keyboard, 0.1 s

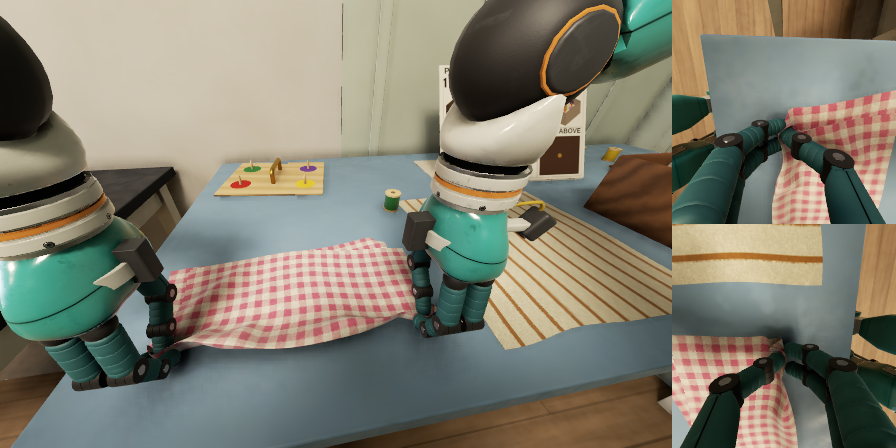R 106 229 157, 0 100 -1, 15 -1 -99, 0, tips 0 -8 145, 12 8 146, -12 8 146. L -177 230 114, -1 100 0, -14 0 99, 0, tips 0 5 145, 12 -6 146, -12 -7 146. Base. Head -9 34. Camera 255, 0 57 82, 100 0 0

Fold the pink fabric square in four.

L> a1
